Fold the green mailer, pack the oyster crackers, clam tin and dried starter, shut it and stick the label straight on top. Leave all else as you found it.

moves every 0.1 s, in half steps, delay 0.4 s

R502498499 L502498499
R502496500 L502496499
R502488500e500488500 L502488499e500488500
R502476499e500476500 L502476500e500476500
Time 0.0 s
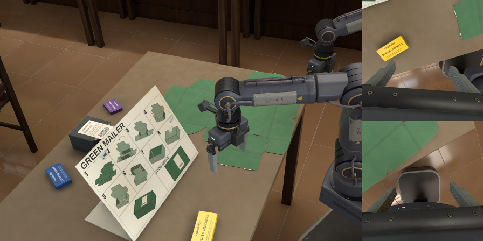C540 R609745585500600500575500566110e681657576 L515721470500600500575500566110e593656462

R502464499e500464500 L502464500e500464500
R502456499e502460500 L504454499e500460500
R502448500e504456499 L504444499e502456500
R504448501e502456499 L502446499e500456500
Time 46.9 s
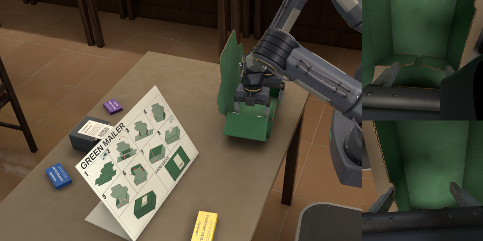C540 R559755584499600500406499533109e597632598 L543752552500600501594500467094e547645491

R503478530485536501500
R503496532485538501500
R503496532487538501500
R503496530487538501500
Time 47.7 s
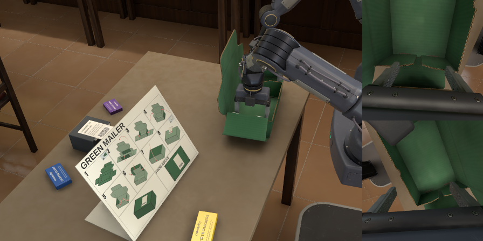C540 R560734593496599487424506565109e618621604 L543752552500600500594500467094e547645491

R503496532487538501500
R501496531487538501500
R501496531485538501500
R503498532485536503500
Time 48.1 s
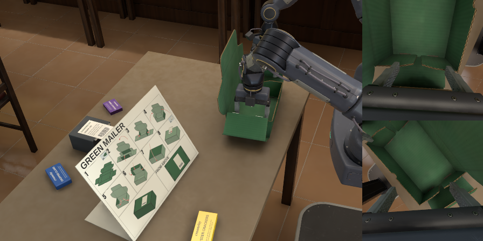C540 R560733599491597479445513583109e621622607 L543752552500600500594500467094e547645491

R502498533487538503500
R501496531487538501500
R501496531487538501500
R500496533487536501500
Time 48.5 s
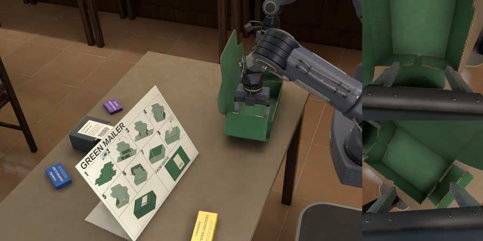C540 R560733606484595472469522593109e625623610 L543752552500600500594500467094e547645491

R500496533487536501500
R500496533485538501500
R500498533485538503500
R502504535483534502500
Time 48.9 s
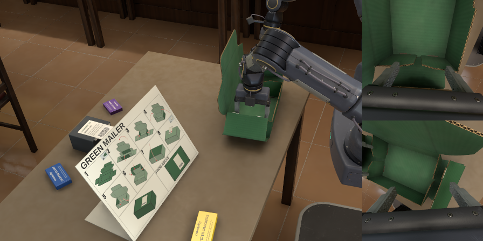C540 R560732613475592469495530595109e628624613 L543752552500600500594500467094e547645491

R502516533479530503500
R505540530471520507500
R507560522466508512500
R504574509468502513500
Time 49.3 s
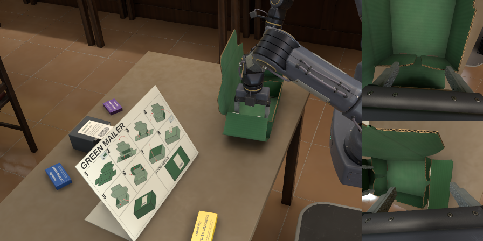C540 R560732621465588468519540589109e631625616 L543752552500600500594500467094e547645491

R499578494472500512500
R492568475484500506500
R490552465493500502500
R491526471
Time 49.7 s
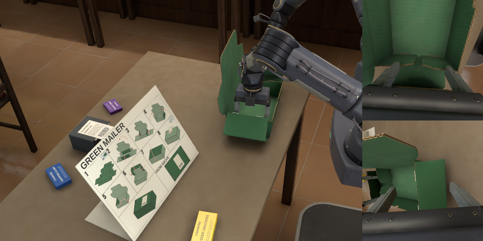C540 R561742627456578454527560576109e632635625 L543752552500600500594500467094e547645491

hold
hold
hold
R496488493 L501520494500500500495
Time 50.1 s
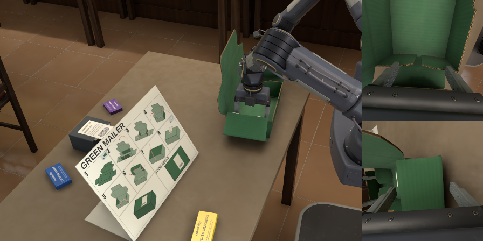C540 R559755622454570446524569569109e630650635 L543752552500600500594500467094e547645491

R491476485
R488466474 L503520495
R488464466
R489464462
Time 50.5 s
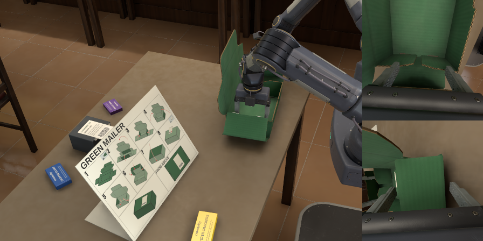C540 R559755621454571446524568569109e629651635 L543752552500600500594500467094e547645491

R489466460
R488472458500498500500
R486478457 L503518495
R488486464
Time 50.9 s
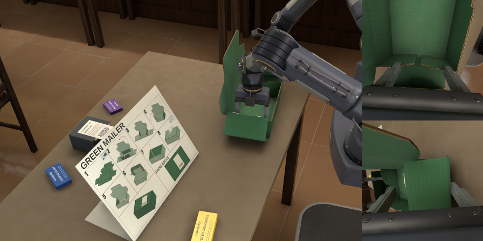C540 R557748616454571447524568569109e629646632 L543752552501600500594500467089e547645490

R491492471500500500487
R497502487
R502506500500500500472
R506510510
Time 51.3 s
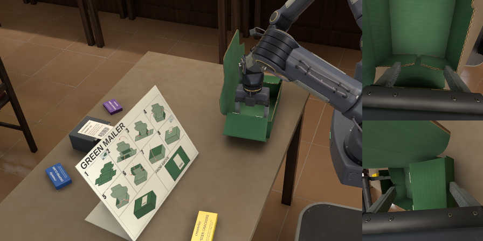C540 R554743608454571446524568569110e629641629 L543752552501600500594499467089e547645490

R506510510500500500460
R504510509500500500472
R504510509
hold
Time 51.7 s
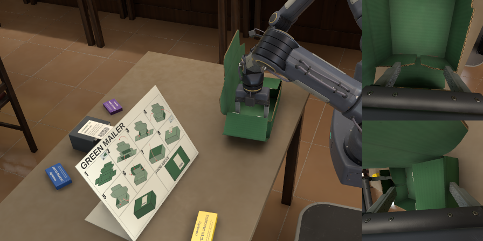C540 R553744607454571447524568570103e628641628 L543752552501600500594499467089e547645490

R502502500502500499496
R499506494514500495500
R500514492527500490495
R500518492536500488500
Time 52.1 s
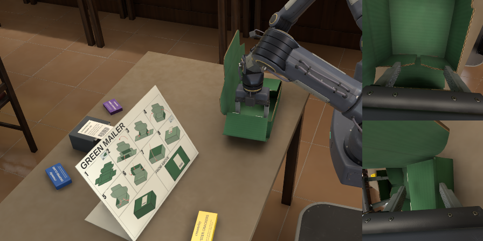C540 R554746609454571447524568570068e628642630 L543752552501600500594499466089e547645490

R499520494536500486493
R500524498536500486500
R501528496536500488492
R502532500536500488500
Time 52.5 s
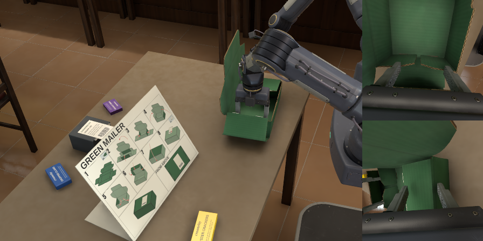C540 R554749609458579456527557578059e625640627 L543752552501600500594499467089e547645490

R500538498534500488491
R501538502531500489500
R502538500527500490490
R503538505523500491500
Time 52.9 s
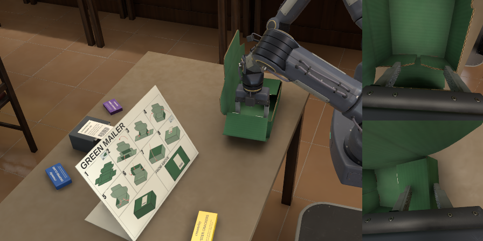C540 R554753609465591479531532590045e616633617 L543752552501600500594499467089e547645490

R502540500516500494487
R504536507514500495500
R505540505509500496500
R504538507507500498500
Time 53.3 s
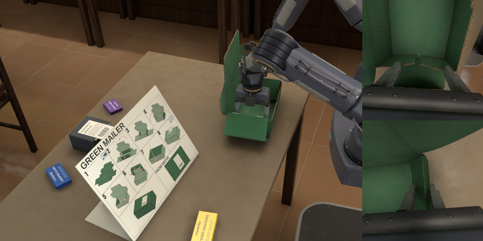C540 R555760611472596500533509594028e602631604 L543752552501600500594499467089e547645490

R504526507505500497500
R504512507
hold
hold
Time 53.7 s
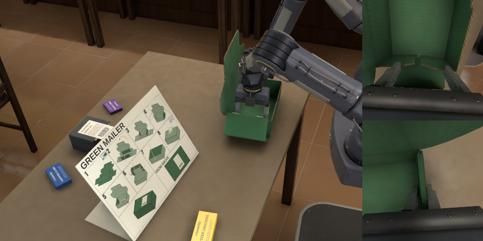C540 R555766612476597509533499594015e593635597 L543752552501600501594499467089e547645490

hold
R503502505502500500497
hold
hold
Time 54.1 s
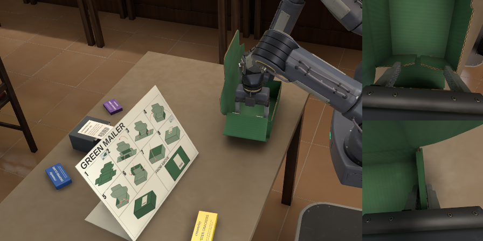C540 R555768613476597510532498595015e591637596 L543752552501600501594499467089e547645490

R503502505500502498497
hold
hold
R503502505502500500497
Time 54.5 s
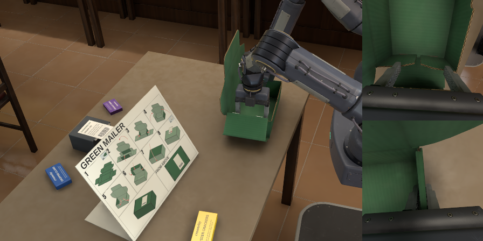C540 R555768613476597510532498595013e591637597 L543752552501600501594499467089e547645490

hold
hold
R503510503
R503520503
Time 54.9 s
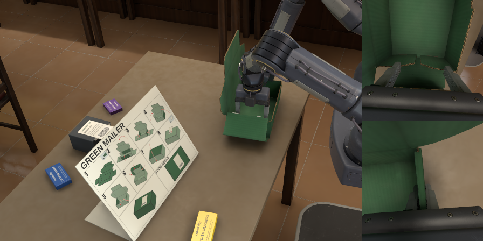C540 R555768613476597509533499595010e591637597 L543752552501600501594499467089e547645490

R503528503
R503532503
R503534503
R503536503
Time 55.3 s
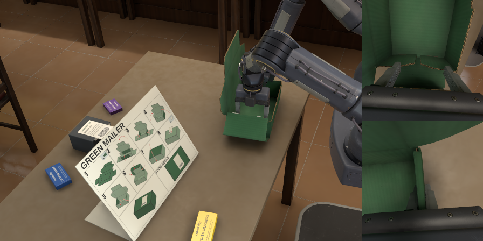C540 R555769613476597509532499595010e592637598 L543752552501600501594499467089e547645490

R501536502
hold
hold
hold
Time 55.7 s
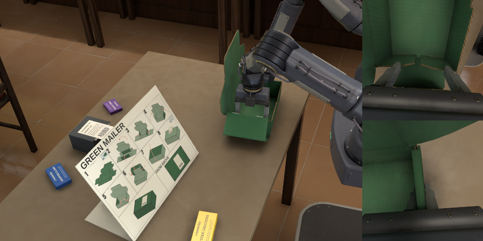C540 R556771613477597509533499594010e590639598 L543752552501600501594499467089e547645491

hold
R501536504 L501492496
L501464496
L497424503499498504500
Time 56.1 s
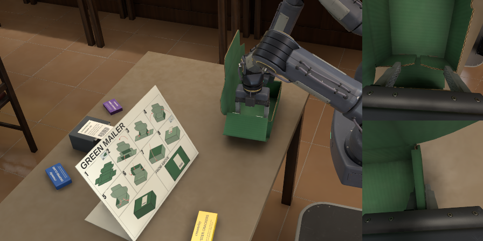C540 R556771613478597509533499594010e590639598 L543752552501600501594499467088e547646491

R499538504 L497404505500494502503
L495420503505484497500
L495456497510472494504e505482462
L491482494510466492500
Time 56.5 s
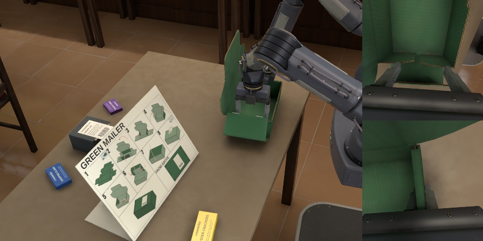C540 R556771613478597509533499594010e590639598 L543747551501600500594500467089e548643489

L491494494510464492500
L493500496510462492500
L493500496510462492504
L491500496512464493500
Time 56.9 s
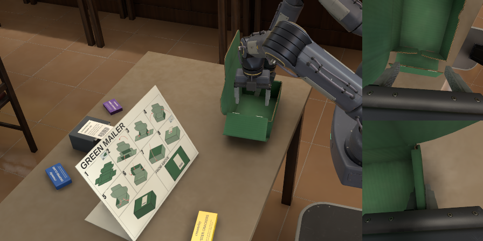C540 R556771613478597509533499594010e590640597 L542733551502600505598499481093e551636483

L491500494512464493500
L491498496510464492500
R499536504 L493498496511464490503
R499526504 L491500496512464493500
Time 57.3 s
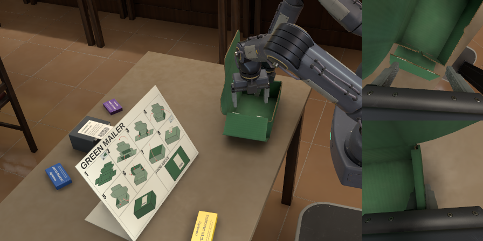C540 R556771613478597509533499594010e590640597 L541733550505599514600494508097e551634478

R499518504 L489500495512462493500
R499516504 L491498494510462492500
L491496494510464492504
R499516504 L494498492512464493500
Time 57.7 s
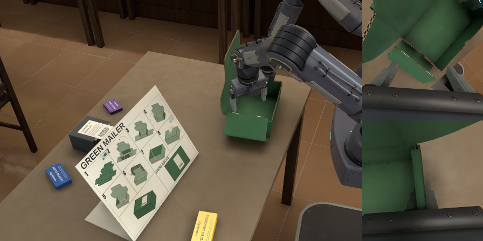C540 R556771613478597509533499594010e590640597 L539733548506597523594486532100e552633473

L494498492512464493500
L494498492512464493500
L491498494510464492503
L489498493510464492500
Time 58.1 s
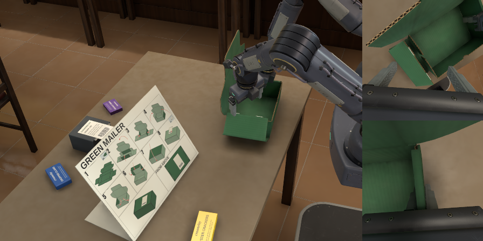C540 R556771613479597509533499594010e590639597 L536732547504595532580478555104e554631468

L491498494512464493500
L492500492512464495500
L492500492512464493503
L490508489515466491500
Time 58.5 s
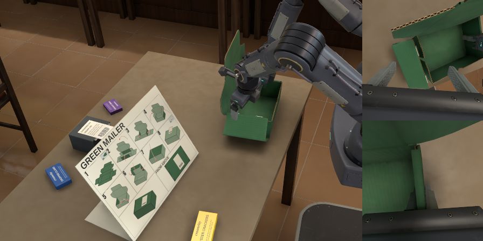C540 R556771613479597509533499595010e590639597 L534732545499592540562469572107e556628465

L489522485519470488500
L490544481526484488500
L495564480532494487500
L497576489533498490500
